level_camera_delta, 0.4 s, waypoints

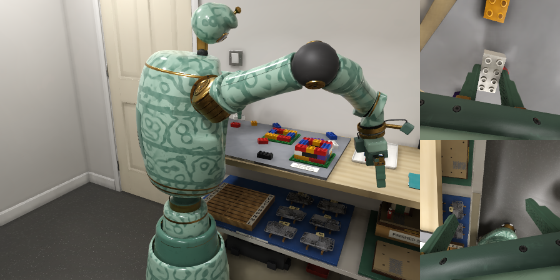R 473 407 831, 26 97 4, -19 9 -98, 110. L 163 497 1749, 0 100 0, 1 0 -100, 30. Base. Camera 571, 0 35 94, 100 1 0

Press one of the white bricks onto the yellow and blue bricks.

R500500500500500500500 L581491380499445500470 B500500500
